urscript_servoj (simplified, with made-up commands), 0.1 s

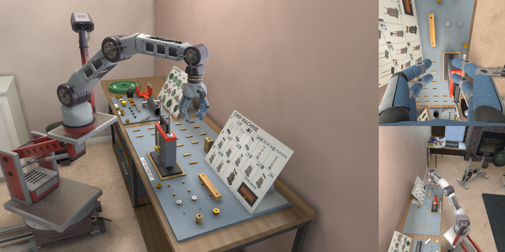R joints 7 45 47 0 88 127, 980 -82 340, 0 0 -100, -70 -72 0, 40, tips 18 -28 147, 18 28 146, -18 28 147, -18 -28 146. Torso joints 418. Base. Camera 1331 -1036 798, -32 84 -44, 93 38 4
servoj([0.1173, 0.7906, 0.8254, 0.0037, 1.5288, 2.2247])
rq_move(175)
set_thumb([0.018, -0.028, 0.147])
set_index([0.018, 0.028, 0.146])
set_middle([-0.018, 0.028, 0.147])
set_ring([-0.018, -0.028, 0.146])
set_torso([0.418])
set_base([0.000, 0.000, 0.0000])

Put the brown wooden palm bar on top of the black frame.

servoj([0.1160, 0.7908, 0.8254, 0.0007, 1.5284, 2.2259])
rq_move(176)
set_base([-0.001, 0.000, -0.0137])
